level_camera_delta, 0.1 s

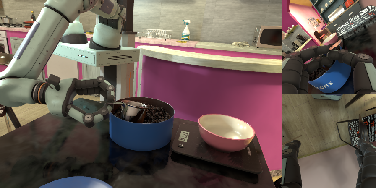R -672 97 745, 0 100 0, 74 0 -67, 152, tips 0 -92 177, 15 90 178, -15 90 178. L -63 206 486, 99 7 -9, -11 55 -83, 0, tips 0 9 158, 15 -8 160, -15 -1 158. Camera 1074, 2 33 94, 100 -6 0

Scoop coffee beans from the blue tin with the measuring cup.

R500500500i500500500m500500500 L493508498508505492500t500490493i500514490m500507496
